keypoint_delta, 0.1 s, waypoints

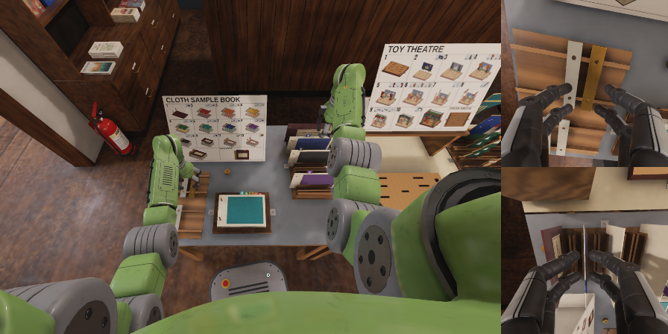R 304 674 558, 0 100 0, 1 0 -100, 12, tips 19 -14 147, 18 14 147, -18 14 146, -18 -14 147. L -262 792 380, 0 100 -1, 99 0 13, 47, tips 18 36 147, 18 -27 147, -18 -26 147, -18 24 147. Base. Head -10 60. Camera 1648, 0 87 50, 100 0 0

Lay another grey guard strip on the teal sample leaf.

R501500499499499497499499506i500500500m500500501r500500500 L475511514486500493515500509t500487500i500503500m500504500r500498500 B500500500
